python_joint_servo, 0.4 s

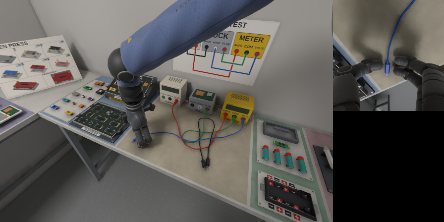R joints 124 -18 -109 107 -51 23 -21, 444 343 9, -1 0 -100, -52 -86 0, 24, tips 0 -24 158, 15 23 160, -15 23 160. Torso joints 565. Camera 130 40 529, 67 36 -65, 47 -88 0
arm.servo_j([2.173, -0.319, -1.911, 1.875, -0.887, 0.393, -0.367])
arm.gripper.move(0.024)
arm.move_thumb(0.000, -0.024, 0.158)
arm.move_index(0.015, 0.023, 0.160)
arm.move_middle(-0.015, 0.023, 0.160)
torso.move(0.565)

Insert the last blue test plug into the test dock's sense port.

arm.servo_j([2.165, -0.323, -1.915, 1.878, -0.886, 0.374, -0.356])
